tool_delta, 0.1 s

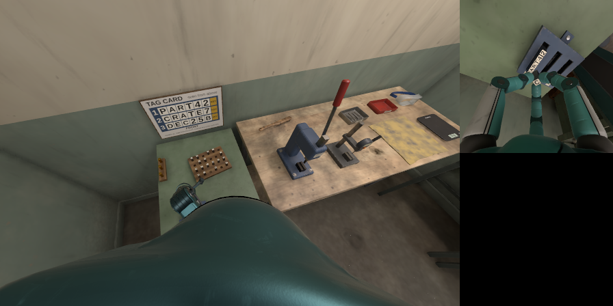R -193 749 182, -6 99 -11, 33 -8 -94, 10, tips 0 -14 152, 11 7 153, -11 7 152. Base. Camera 858, 0 84 54, 100 0 0

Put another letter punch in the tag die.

R488517504502507475490t500506497i493496497m507496496
